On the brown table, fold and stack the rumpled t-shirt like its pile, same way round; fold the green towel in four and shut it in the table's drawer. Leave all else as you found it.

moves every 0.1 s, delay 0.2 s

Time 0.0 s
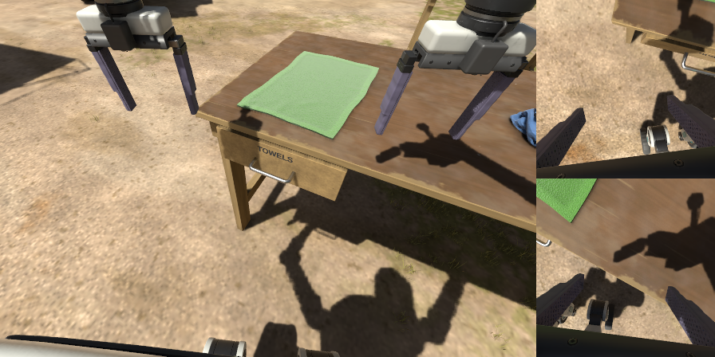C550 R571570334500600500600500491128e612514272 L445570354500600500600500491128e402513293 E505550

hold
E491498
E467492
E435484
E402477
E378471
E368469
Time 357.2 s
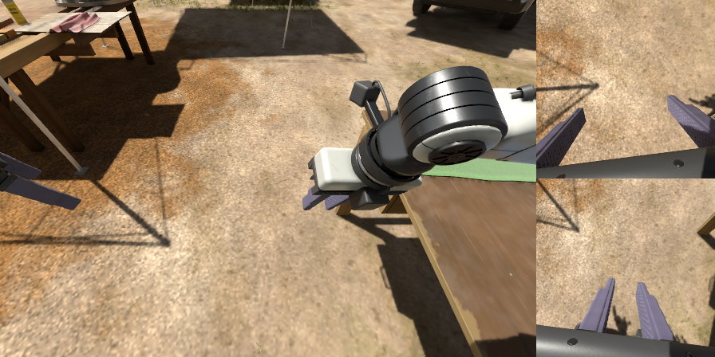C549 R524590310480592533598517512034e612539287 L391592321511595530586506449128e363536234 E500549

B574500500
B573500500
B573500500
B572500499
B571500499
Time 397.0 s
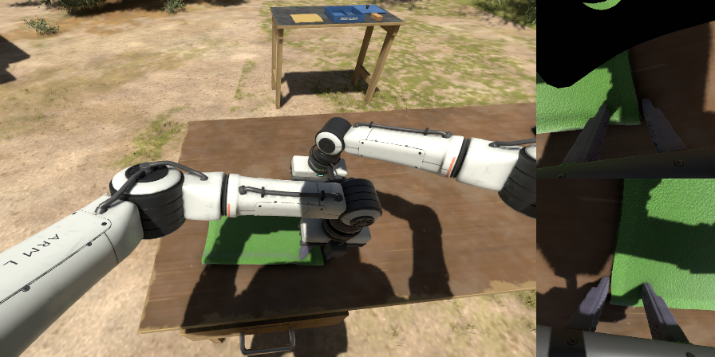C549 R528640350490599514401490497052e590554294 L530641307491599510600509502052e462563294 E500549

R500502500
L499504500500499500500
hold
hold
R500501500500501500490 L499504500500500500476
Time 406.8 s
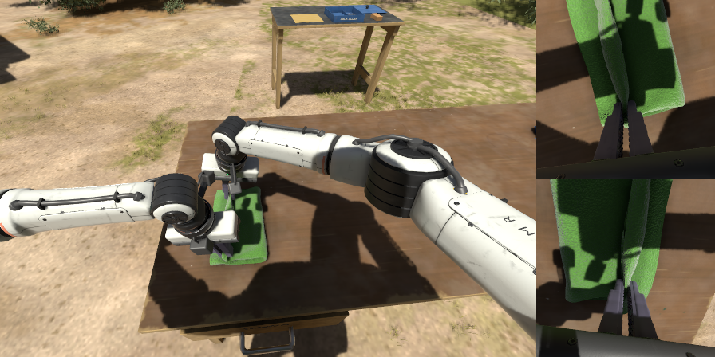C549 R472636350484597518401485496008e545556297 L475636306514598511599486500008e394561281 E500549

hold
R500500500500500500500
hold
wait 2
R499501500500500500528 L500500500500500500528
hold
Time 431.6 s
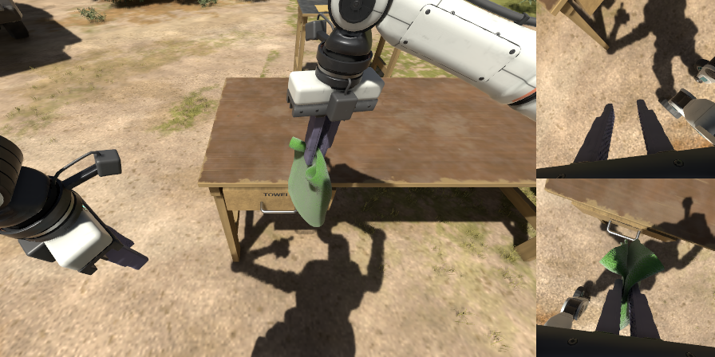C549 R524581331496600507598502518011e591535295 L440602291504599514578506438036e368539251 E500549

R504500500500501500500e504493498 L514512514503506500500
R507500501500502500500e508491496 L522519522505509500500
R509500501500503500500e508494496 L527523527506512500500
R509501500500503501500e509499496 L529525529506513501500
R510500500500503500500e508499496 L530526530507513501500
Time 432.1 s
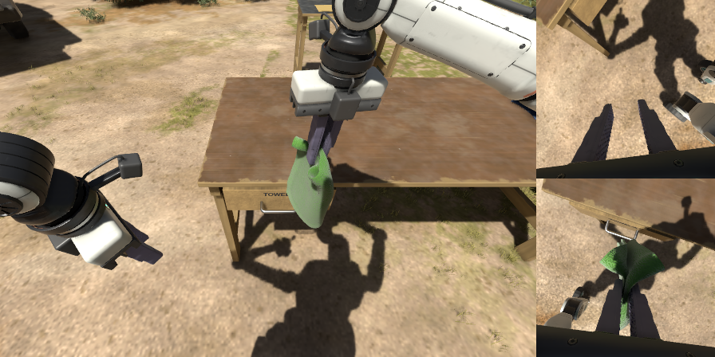C549 R527581331497600508599502516011e594532294 L448610299506598520569510428039e373543261 E500549

R510500501500503500500 L531526530507514500500
R509500501500503500500 L531526529507514500500
R509499501500503500500 L530525530507513500500
R510501500500504500500 L530525529507513500500
R510501500500504500500 L530525529507513500500e523512517
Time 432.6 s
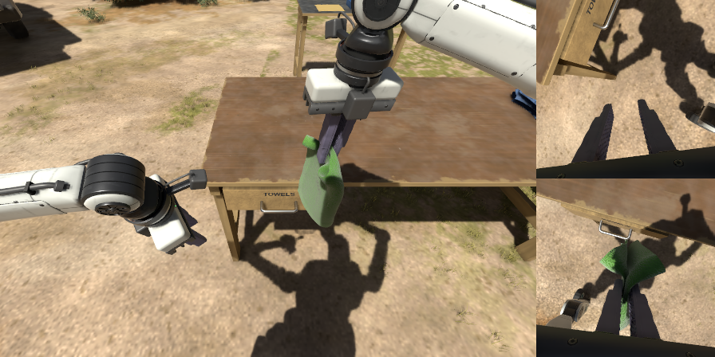C549 R532581332497600508599502511011e598532292 L465624316511595529548520415039e386553276 E500549

R509500501500503500500 L531525530507513500500e523511516
R509500501500503500500 L531525530507513500500
R510501500500504500500 L530526529507514500500
R510501500500504500500 L530525530507514500500
R509500501499503500500 L530525529507513500500
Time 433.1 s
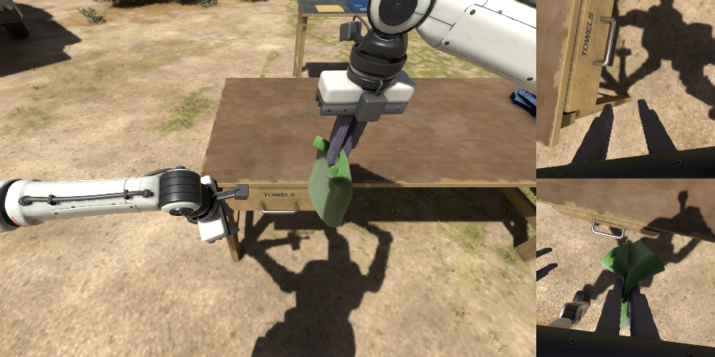C549 R537582332497600508600502506011e602533290 L482639332519591536525531408039e400561285 E500549

R509500501499503500500 L531525529507513500500
R509500501500503500500 L529524528507513500500
R508500500501503501500 L524520523506510500500
R505500500 L517513517504507499500
R502500500500502500500 L508507509503504499500
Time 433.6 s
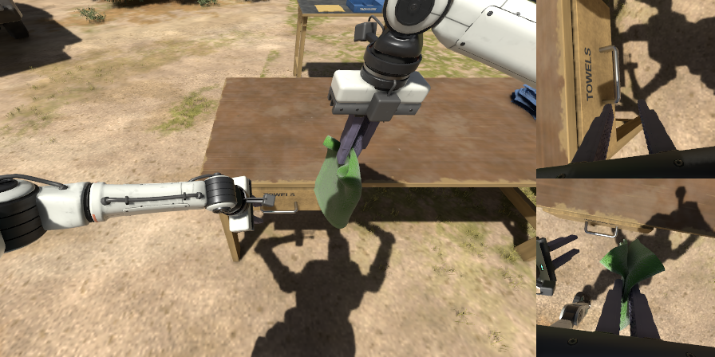C549 R542582332497600508600503501011e605533287 L498652347527587541503542409039e415568290 E500549

L502502503
L500500500500500500500
hold
hold
hold
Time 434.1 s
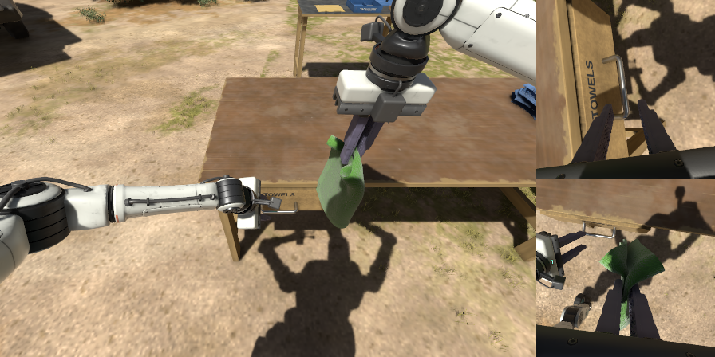C549 R543582332497600508600503500011e606533287 L500654349529586542500544410039e417569290 E500549

hold
hold
hold
hold
hold
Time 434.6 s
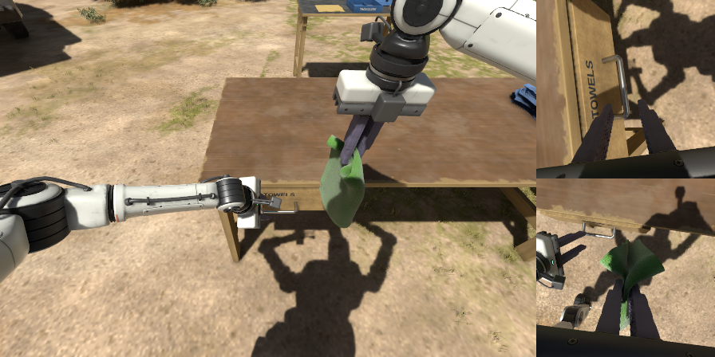C549 R542582332497600508600503500011e606533287 L500654349529586542500544410039e417569290 E500549

hold
hold
hold
hold
L502504502500500500495
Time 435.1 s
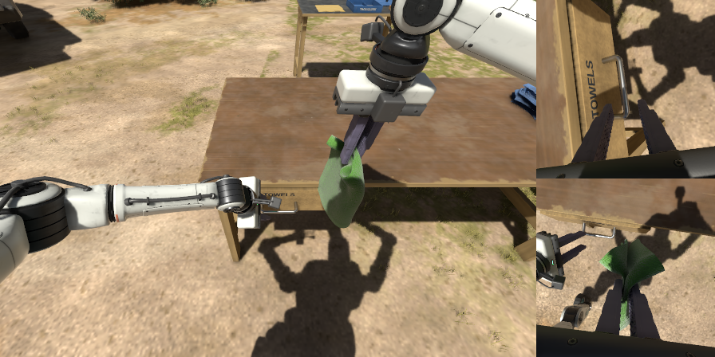C549 R542582332497600508600503500011e606533287 L500654349529586542500544410039e417569290 E500549

L505509505
L508515507e514504502
L510518509
L510519510
L510520510
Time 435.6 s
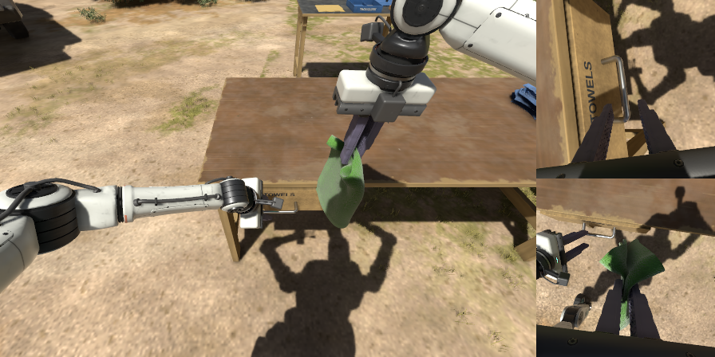C549 R543582332497600508600503500011e606533287 L503659351529586542500544410034e423571291 E500549

L510520511
L509519510
L507515508
L505510506
L503506503
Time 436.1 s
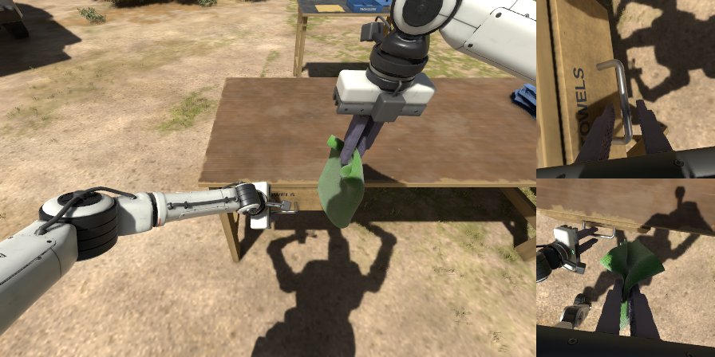C549 R542582332497600508600503500011e606533287 L508670357529586542500543410034e435576290 E500549

hold
hold
hold
L500499500501500500494
hold
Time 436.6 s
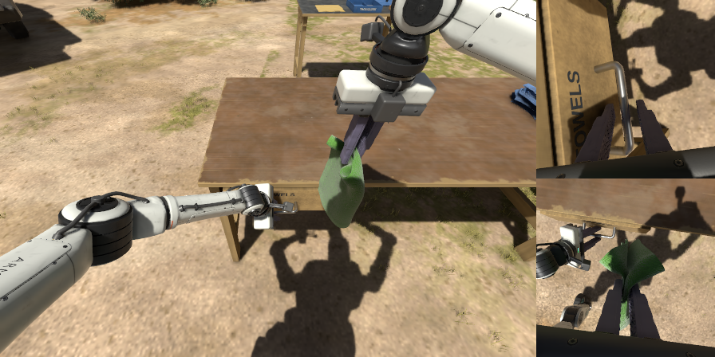C549 R542582332497600508600503500011e606533287 L509672358529586542500544410034e438577290 E500549

hold
L499500500500500500494
hold
L500500500500500500494
hold
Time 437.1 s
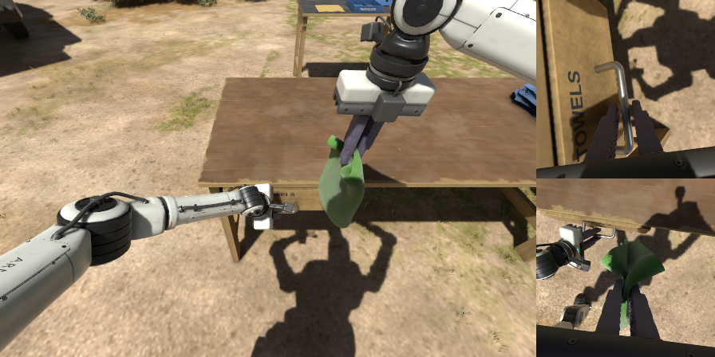C549 R542582332497600508600503500011e606533287 L509672358529586543500544410022e437577290 E500549

L500500500500500500494
hold
L500500500500500500496
hold
hold
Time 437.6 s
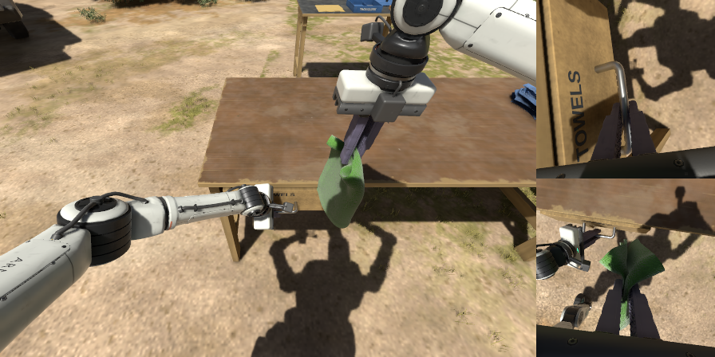C549 R542582332497600508600503500011e606533287 L509672358529586543501544410012e437577290 E500549

hold
hold
hold
hold
L500501500
hold
L500501501
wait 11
L500501498
L500501493
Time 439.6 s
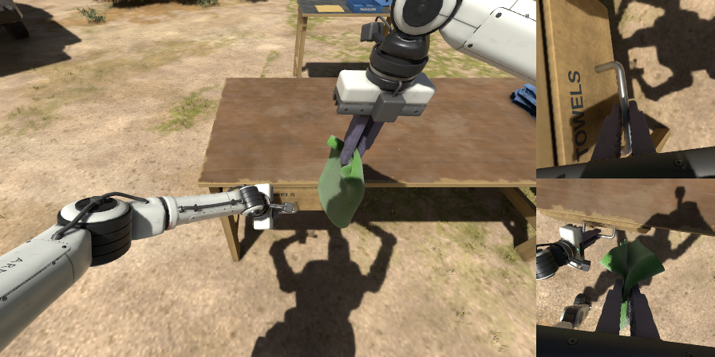C549 R542582332497600508600503500011e606533287 L509672358529586543501544410012e437577290 E500549

L500501486
L501501477
R500499499 L501501474
L501502474498500500500
L501502473
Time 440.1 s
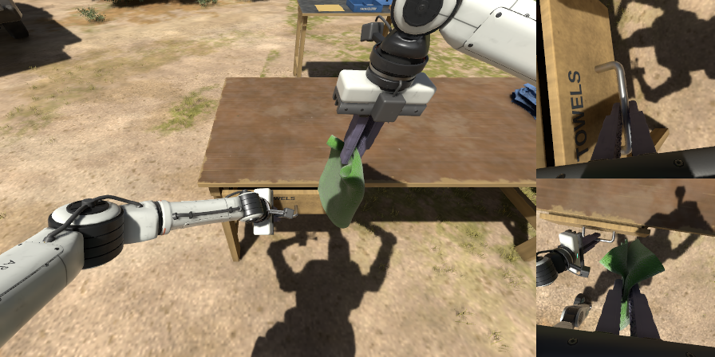C549 R542582332497600508600503500011e606533287 L509671352529585544501545411012e433578288 E500549

L501502472
L501502473
L501502473
L501502472
L501502472
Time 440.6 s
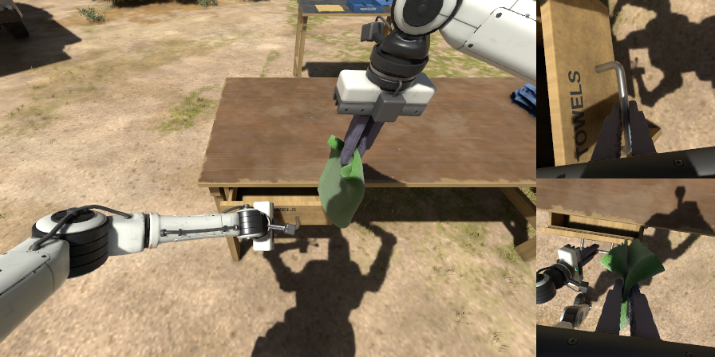C549 R543582332497600508600503500011e606533287 L509671339529585543501545411012e427581286 E500549

L501502472498501500500
L501502473
L501502475
L501502479
L501502485
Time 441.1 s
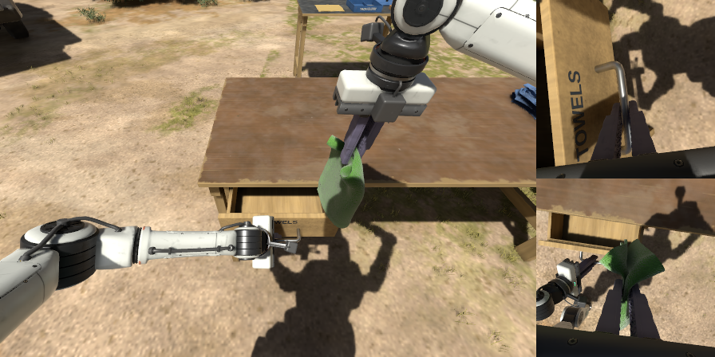C549 R543582332497600508600503500011e606533287 L509671329529586543501545411012e423584283 E500549

L501502490
hold
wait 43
L501502492
L501502490
L501502488
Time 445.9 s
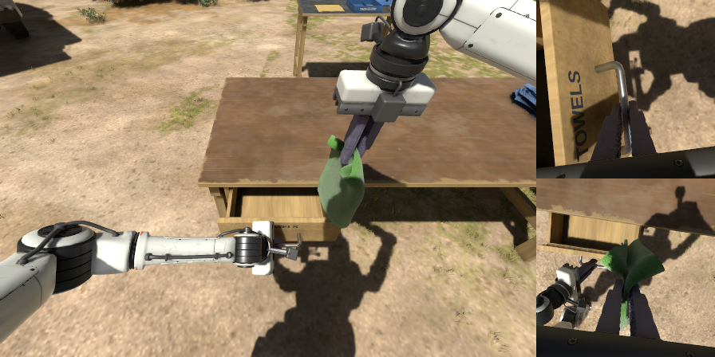C549 R543582332497600508600503500011e606533287 L509671327529586543501545411012e422584282 E500549

L501502487
L501502487
L501502487
L501501487
L501501487
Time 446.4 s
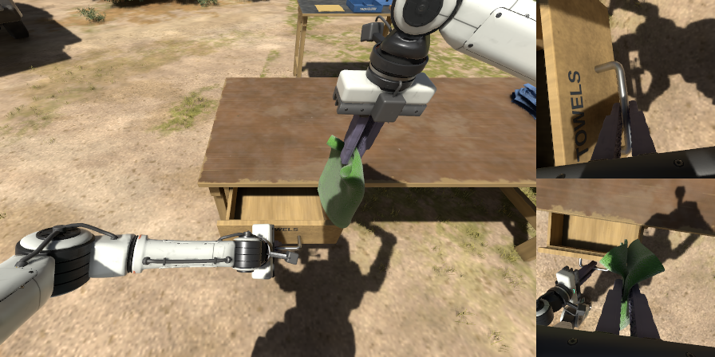C549 R543582332497600508600503500011e606533287 L509671325529586543501545411012e422585281 E500549

L501501487
L501501487
L501501487
L501501487
L501501487
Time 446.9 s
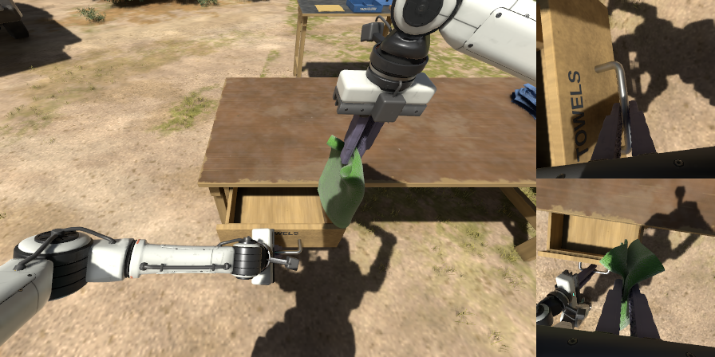C549 R543582332497600508600503500011e606533287 L509671321529586543501545411012e421586280 E500549

L501501487
L501501487499500500500
L501501487
L501501487
L501501488
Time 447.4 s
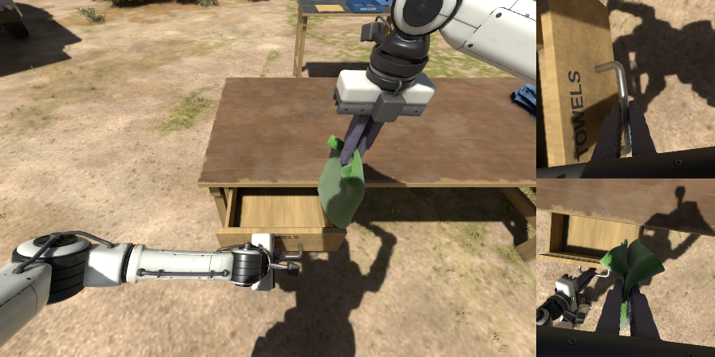C549 R543582332497600508600503500011e606533287 L509671318529586543501545411012e420587279 E500549

L501501488
L501501487
L501501487
L501501487
L501501487
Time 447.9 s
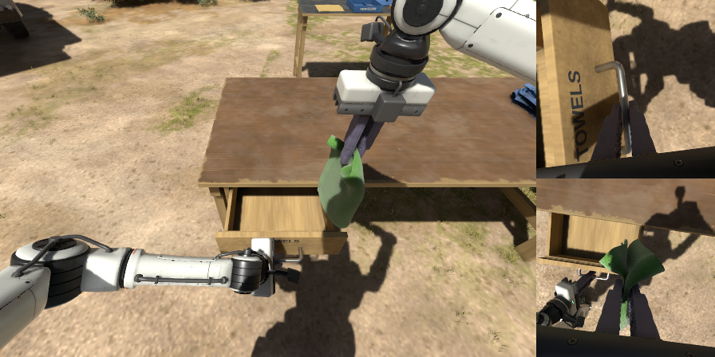C549 R543582332497600508600503500011e606533287 L509671315529585543501545411012e420588278 E500549

L501501487
L501501487
L501501487
L501501487
L501501487
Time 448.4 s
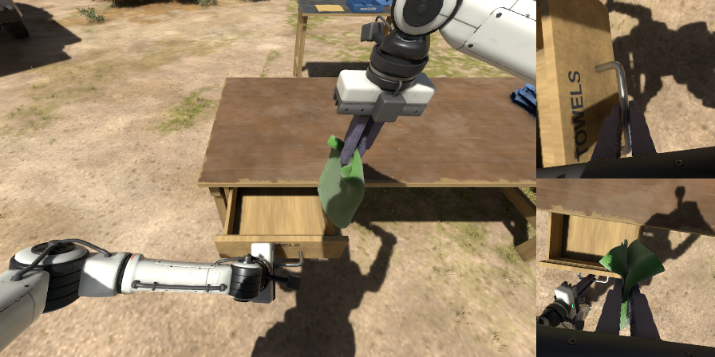C549 R543582332497600508600503500011e606533287 L509671312529585543501545411012e419589277 E500549

L501501487
L501501487
L501501487
L501501487
L501501487
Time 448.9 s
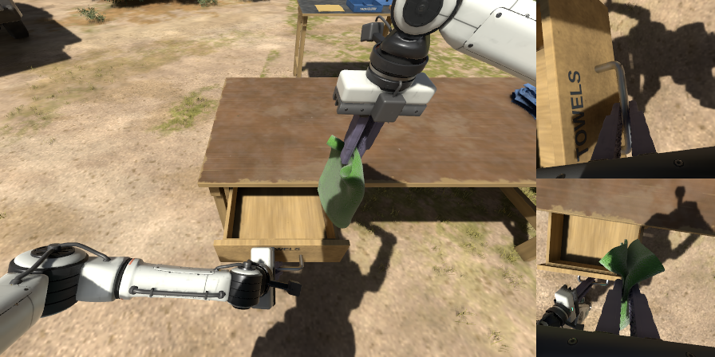C549 R543582332497600508600503500011e606533287 L509671309529585543501545411012e419590276 E500549

L501501487
L501501487
L501500486
L501500486
L501500487
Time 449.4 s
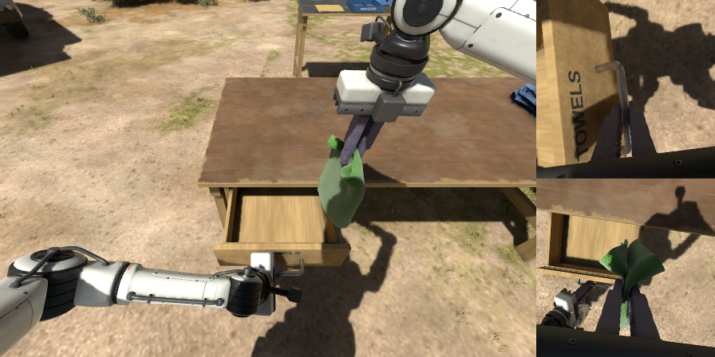C549 R543582332497600508600503500011e606533287 L509671306529585543501545411012e418591274 E500549

L501500487
L501500487
L501500487
L501500487
L501500487
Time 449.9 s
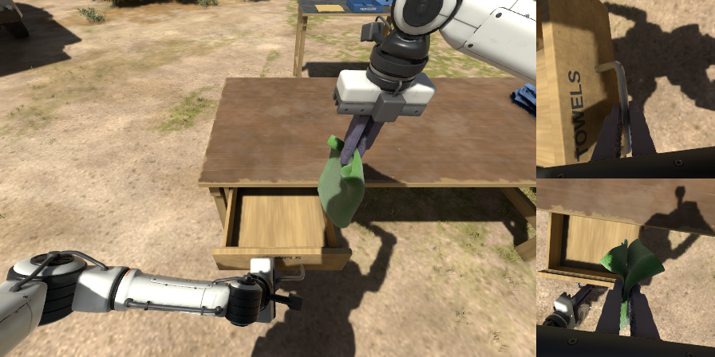C549 R543582332497600508600503500011e606533287 L509671302529585543501545411012e418592273 E500549

L501500487
L501500487
L501500487
L501500487
L501500487
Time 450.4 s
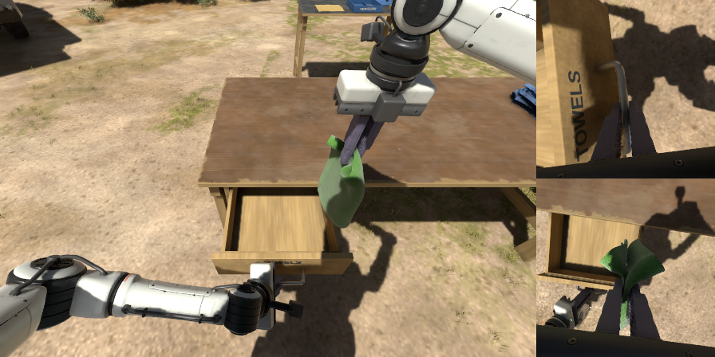C549 R543582332497600508600503500011e606533287 L509671299529585543501545411012e418593272 E500549

L501500487
L501500487
L501500487
L501500487
L501500487
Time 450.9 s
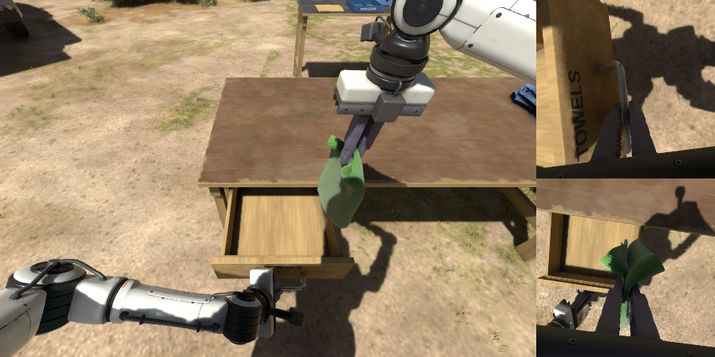C549 R543582332497600508600503500011e606533287 L509671296529585543501545411012e418594271 E500549

L501500487
L501500486
L501500487
L501500489
hold
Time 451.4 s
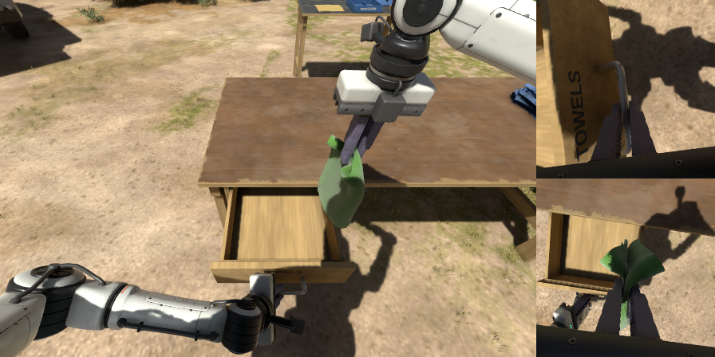C549 R543582332497600508600503500011e606533287 L509671293529585543501545411012e417594269 E500549

hold
hold
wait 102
R499504501
R498510503
R496516505499500500500
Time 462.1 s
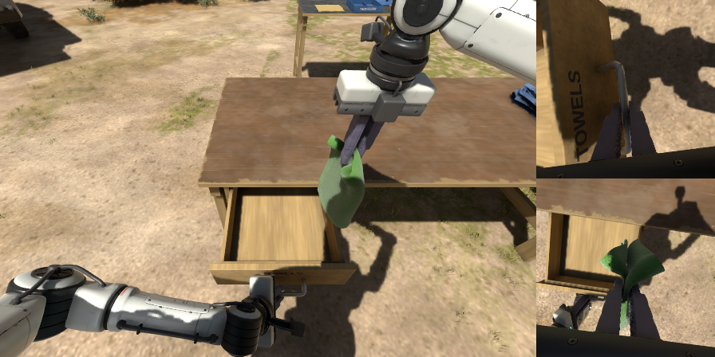C549 R542584333497600508600503500011e606534287 L509671293529585543501545411012e417595269 E500549

R495519507
R495521506
R496522505500501501500
R496523505499501501500
R496522503
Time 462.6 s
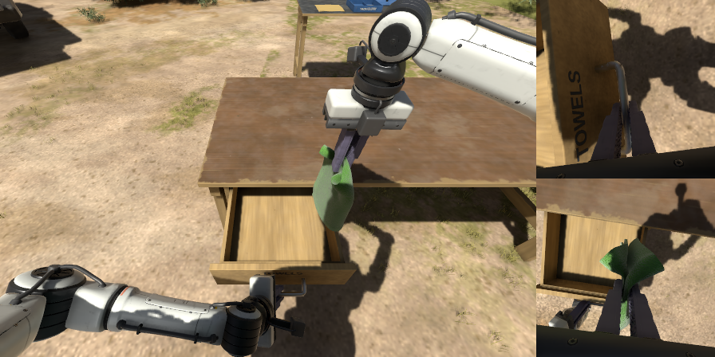C549 R540595336497600506600503501011e603539289 L509671293528586543501545411012e417595269 E500549

R498522502
R499523500500500500500
R499523500
R499523500
R500523499e500507499
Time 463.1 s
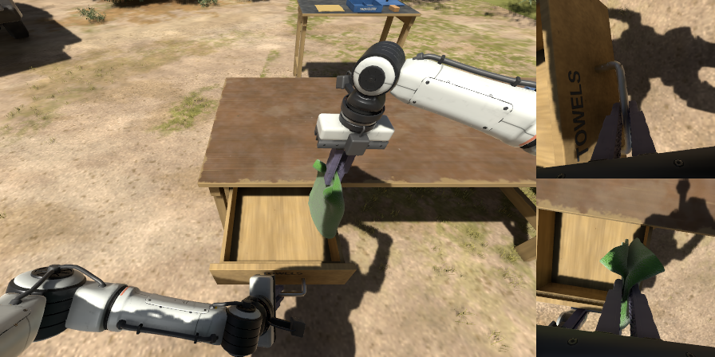C549 R539607337497600505600503501011e602545289 L509671293528586543501545411012e417595269 E500549

R500523499
R500522500
R499523500
R496522500500501501500
R492521500500501502500
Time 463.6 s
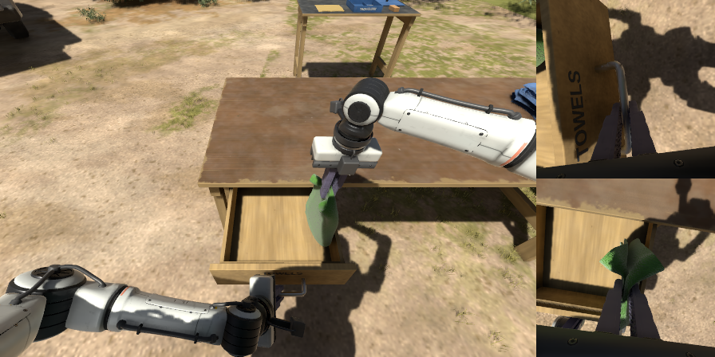C549 R538621337497600505600503501011e601550289 L509671293528586543501545411012e417595269 E500549

R486518500
R482515499501501502500
R480513500501501503500
R481514500500500503500
R481514500501500503500
